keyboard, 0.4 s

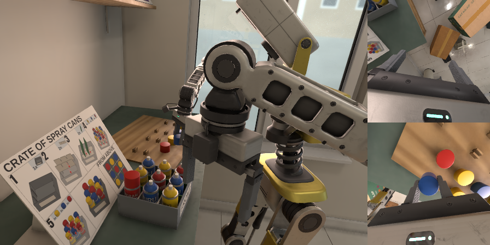R 5 482 969, -13 99 -7, -49 0 87, 42. L 64 258 327, 0 100 0, 68 0 -73, 110. Base. Camera 566, 2 38 92, 100 -6 0

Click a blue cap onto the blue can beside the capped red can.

R> a16 r33 s80 x12
